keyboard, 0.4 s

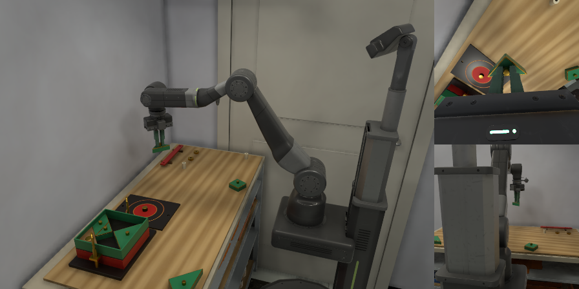R -242 651 1380, 0 100 1, 87 -1 50, 11. Base. Camera 896, 0 43 90, 100 0 0

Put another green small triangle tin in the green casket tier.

> a22 r1 s109 e11 x11
